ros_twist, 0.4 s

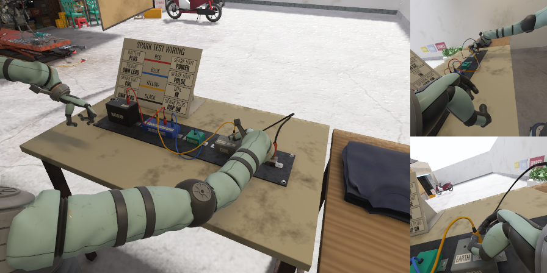R 749 -214 69, 8 87 -49, 98 -15 -10, 1, tips 17 29 90, 16 47 91, 6 38 52. L 421 167 121, -32 -41 -86, -78 62 -1, 16, tips 14 -19 91, 14 -60 92, 5 -37 62. Base. Camera 101 -575 572, 66 49 -57, 60 -80 1

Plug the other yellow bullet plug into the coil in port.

right_twist: {linear: {x: 0.009, y: 0.004, z: 0.022}, angular: {x: 0.00, y: 0.00, z: 0.00}}
right_gripper: {position: 0.000}
right_thumb: {thumb_x: -0.008, thumb_y: -0.021, thumb_z: 0.017}
right_index: {index_x: -0.004, index_y: 0.013, index_z: 0.015}
right_middle: {middle_x: 0.000, middle_y: 0.000, middle_z: 0.000}
left_twist: {linear: {x: 0.001, y: 0.000, z: 0.000}, angular: {x: 0.00, y: 0.00, z: 0.00}}
left_gripper: {position: 0.017}
left_thumb: {thumb_x: 0.000, thumb_y: 0.000, thumb_z: 0.000}
left_index: {index_x: 0.000, index_y: 0.000, index_z: 0.000}
left_middle: {middle_x: 0.000, middle_y: 0.000, middle_z: 0.000}
cmd_vel: {linear: {x: 0.000, y: 0.000}, angular: {z: 0.000}}
